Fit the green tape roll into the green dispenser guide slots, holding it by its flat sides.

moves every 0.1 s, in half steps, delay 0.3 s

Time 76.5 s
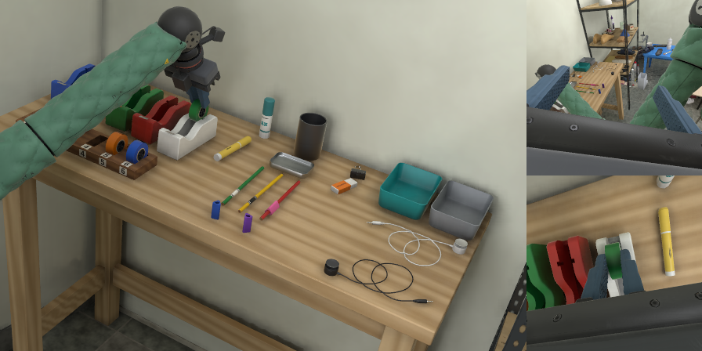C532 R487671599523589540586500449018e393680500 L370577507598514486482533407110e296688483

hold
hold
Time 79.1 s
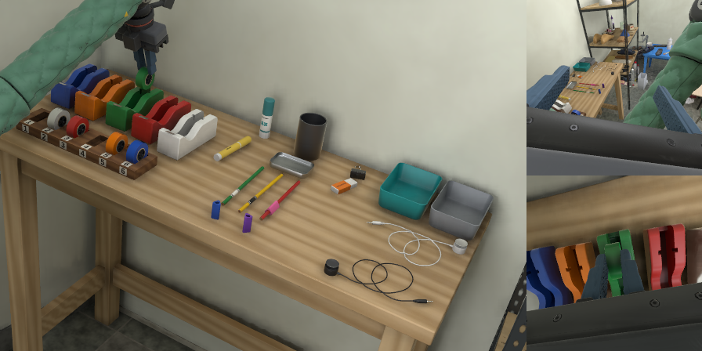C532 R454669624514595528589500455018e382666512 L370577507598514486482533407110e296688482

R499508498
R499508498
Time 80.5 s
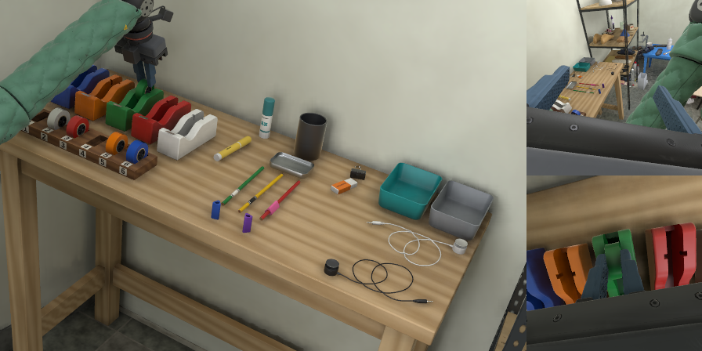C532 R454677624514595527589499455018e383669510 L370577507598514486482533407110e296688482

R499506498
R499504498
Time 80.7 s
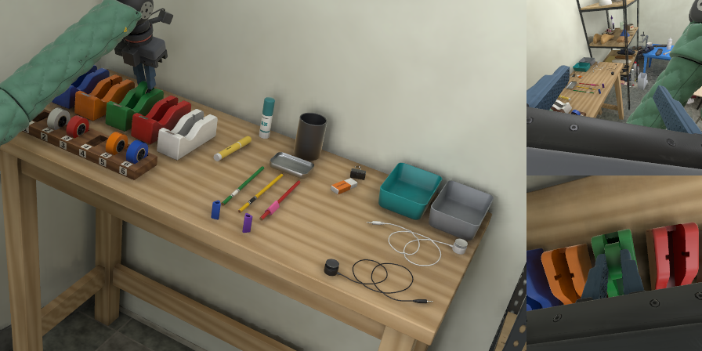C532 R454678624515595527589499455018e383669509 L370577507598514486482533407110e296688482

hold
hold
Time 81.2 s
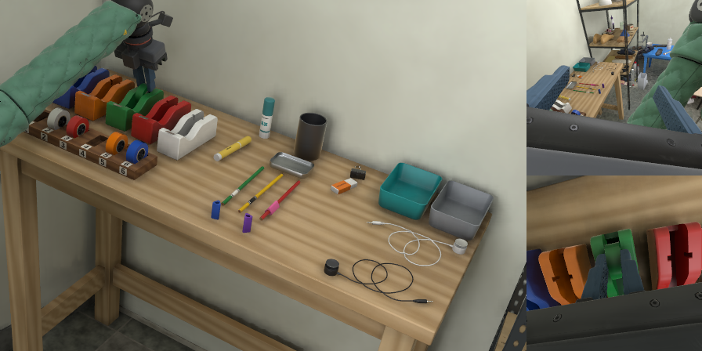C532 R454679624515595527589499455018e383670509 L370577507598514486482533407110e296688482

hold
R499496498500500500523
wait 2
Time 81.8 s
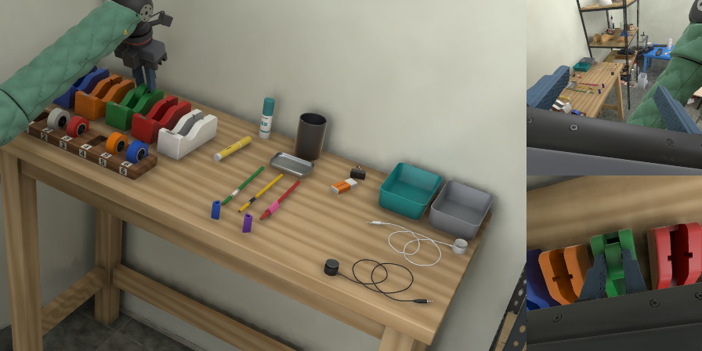C532 R454679624514595527589499455033e383670509 L370577507598514486482533407110e296688482

R498480494
R497460493
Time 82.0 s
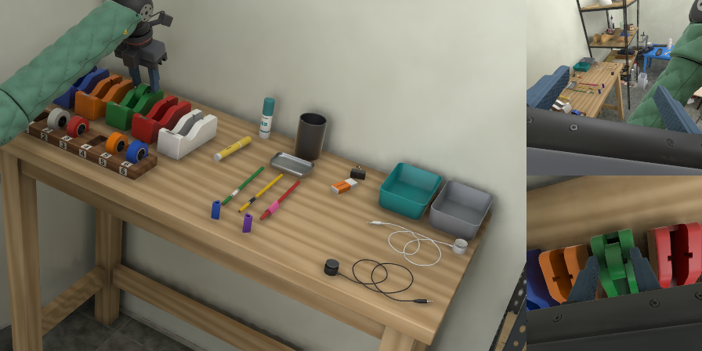C532 R454679624514595527589499455041e383670509 L370577507598514486482533407110e296688482

R495436489
R493420488
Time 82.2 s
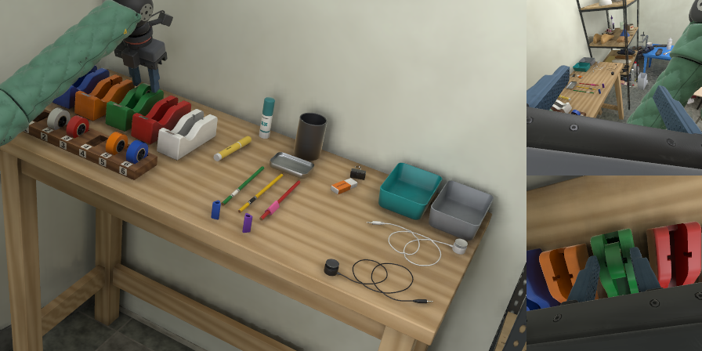C532 R454679624514595527589499455041e383670509 L370577507598514486482533407110e296688482

R493414488e503476524
R495424487500500500500e507480523
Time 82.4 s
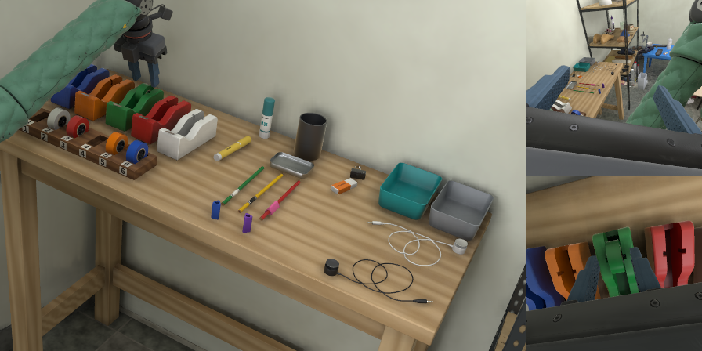C532 R454674623514595527589499455041e382669510 L370577507598514486482533407110e296688482

R498440490e506482519
R498460494
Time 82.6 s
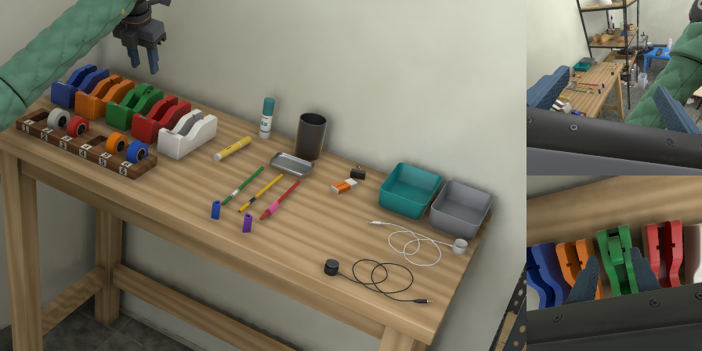C532 R453665622514595527589499455041e381666512 L370577507598514486482533407110e296688482

R498480496
hold
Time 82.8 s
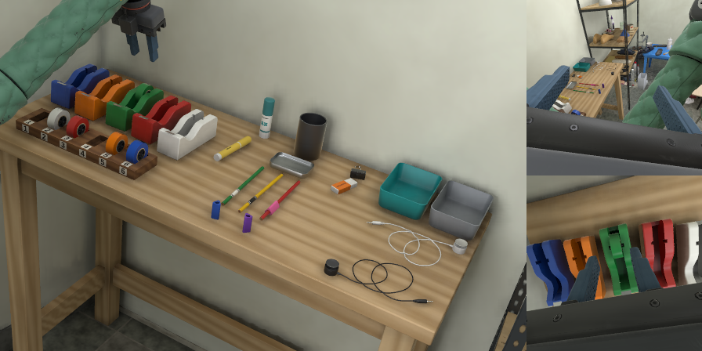C532 R453657621515595527589499455041e381664514 L370577507598514486482533407110e296688482

hold
hold
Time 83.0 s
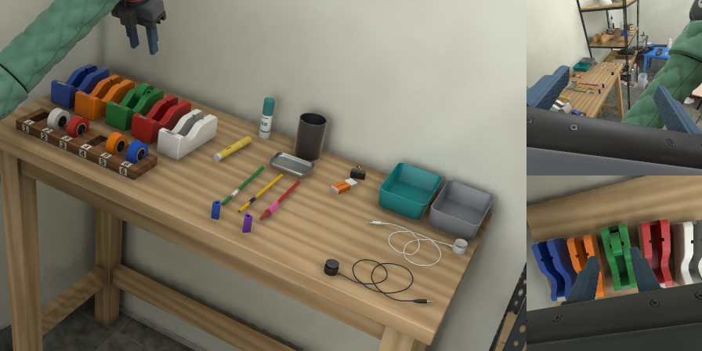C532 R453654621515595527589499455041e381663515 L370577507598514486482533407110e296687482

hold
hold
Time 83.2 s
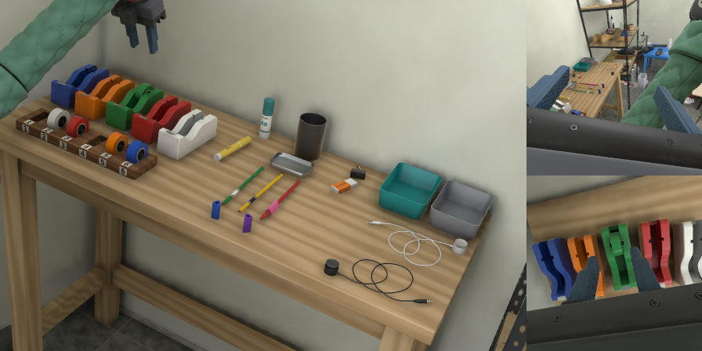C532 R452654621514595527589499455041e381663515 L370577507598514486482533407110e296688482

hold
hold
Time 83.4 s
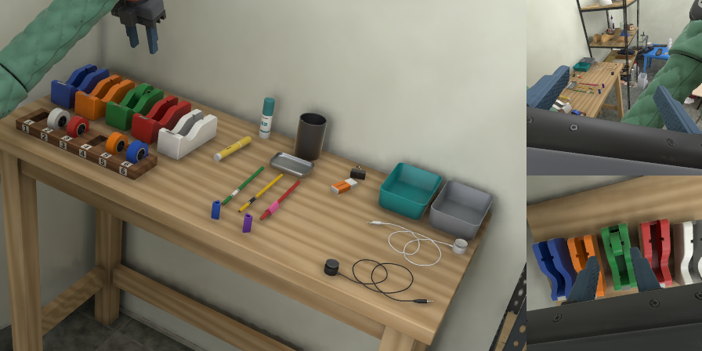C532 R452654621514595527589499455041e381663515 L370577507598514486482533407110e296687482

hold
hold
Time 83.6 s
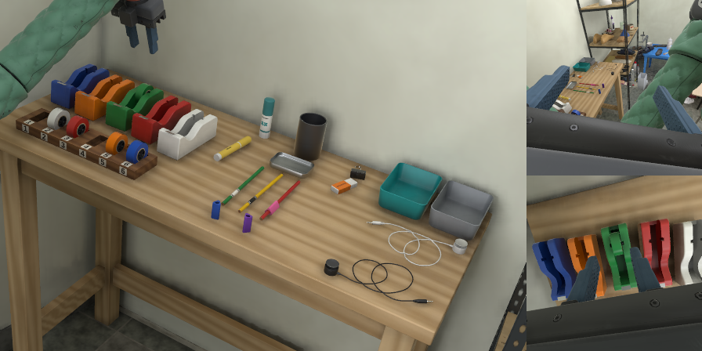C532 R452654621514595527589499455041e381663515 L370577507598514486482533407110e296687482

hold
hold
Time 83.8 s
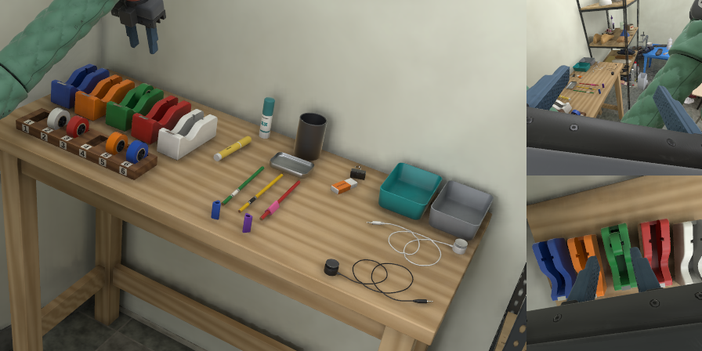C532 R452654621514595527589499455041e381663515 L370577507598514486482533407110e296687482

done
